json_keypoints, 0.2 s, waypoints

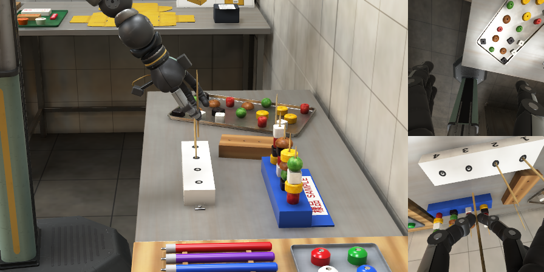R 379 -710 187, 56 -3 -83, 19 98 9, 0, tips 0 -9 145, 23 107 125, 0 9 147, -23 33 146. L 483 -54 404, 0 0 -100, 0 -100 0, 126, tips 0 76 145, 23 -74 147, 0 -74 147, -23 -74 147. Base. Camera 111 -2166 717, 18 91 -37, 98 -19 0
{"right": {"points": [312.0, -705.4, 285.7, 377.5, -719.4, 185.6, 381.4, -699.6, 187.4], "thumb": [0.0, -8.9, 145.0], "index": [23.0, 106.6, 125.3], "middle": [0.0, 9.0, 147.0], "ring": [-23.0, 32.6, 146.5]}, "left": {"points": [482.8, -54.3, 524.4, 482.5, -127.2, 404.3, 482.5, 18.9, 404.5], "thumb": [0.0, 75.7, 144.9], "index": [23.0, -74.0, 146.6], "middle": [0.0, -74.0, 146.6], "ring": [-23.0, -74.0, 146.6]}, "base": [0.0, 0.0, 0.000]}

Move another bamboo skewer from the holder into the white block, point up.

{"right": {"points": [311.3, -709.7, 239.8, 377.9, -721.3, 140.1, 381.1, -701.5, 142.0], "thumb": [0.0, -5.9, 143.7], "index": [23.0, 105.8, 126.0], "middle": [0.0, 4.1, 145.0], "ring": [-23.0, 33.2, 147.0]}, "left": {"points": [483.1, -54.8, 524.3, 482.8, -127.5, 404.2, 482.8, 18.6, 404.5]}}
